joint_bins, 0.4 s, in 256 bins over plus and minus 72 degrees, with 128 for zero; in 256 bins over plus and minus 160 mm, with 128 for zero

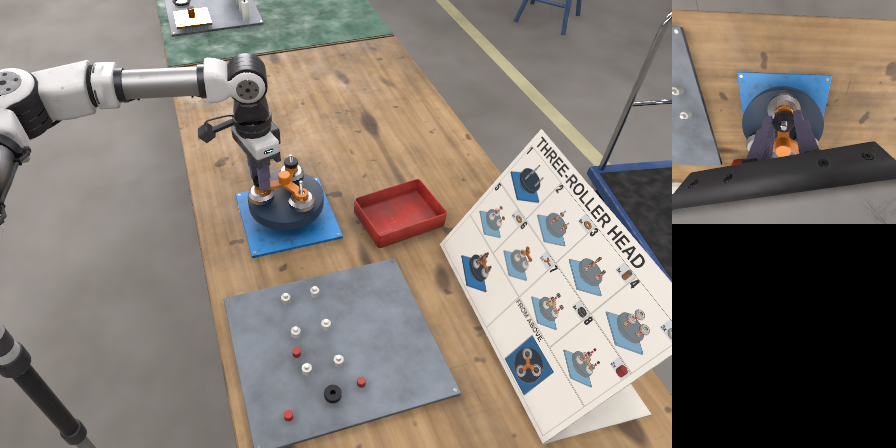R joints -99 99 91 92 81 88 -24, 575 438 112, 1 0 -100, -52 86 0, 27. Torso joints 630. Base. Camera 706 -386 842, 2 69 -72, 100 -2 1

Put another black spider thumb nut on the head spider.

128 126 126 128 130 131 206 41 128 128 128 128
